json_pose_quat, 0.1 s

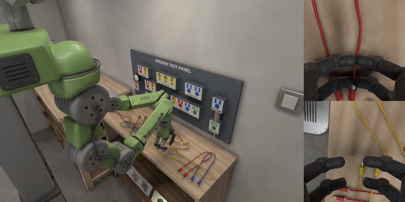R 454 -137 81, -1 0 -100, 98 19 -1, 25, tips 18 -20 130, 18 20 131, -18 20 131, -18 -20 131. L 602 43 2, 0 0 -100, -98 22 0, 0, tips 19 8 131, 18 -5 131, -18 -8 130, -18 6 130. Base. Camera -50 -664 805, 54 67 -51, 75 -66 -6
{"right": {"position": [0.454, -0.137, 0.081], "rotation": [0.001, -0.636, -0.771, 0.003], "gripper": 0.025, "thumb": [0.018, -0.020, 0.130], "index": [0.018, 0.020, 0.131], "middle": [-0.018, 0.020, 0.131], "ring": [-0.018, -0.020, 0.131]}, "left": {"position": [0.602, 0.043, 0.002], "rotation": [0.001, 0.624, -0.781, -0.001], "gripper": 0.000, "thumb": [0.019, 0.008, 0.131], "index": [0.018, -0.005, 0.131], "middle": [-0.018, -0.008, 0.130], "ring": [-0.018, 0.006, 0.130]}, "base": [0.000, 0.000, 0.000]}

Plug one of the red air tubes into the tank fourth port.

{"right": {"index": [0.018, 0.021, 0.130], "middle": [-0.018, 0.021, 0.130], "ring": [-0.018, -0.021, 0.130]}, "left": {"position": [0.588, 0.028, 0.002], "rotation": [0.001, 0.597, -0.802, -0.002], "thumb": [0.019, 0.004, 0.127], "index": [0.018, 0.003, 0.126], "middle": [-0.018, -0.001, 0.127], "ring": [-0.018, -0.001, 0.127]}}
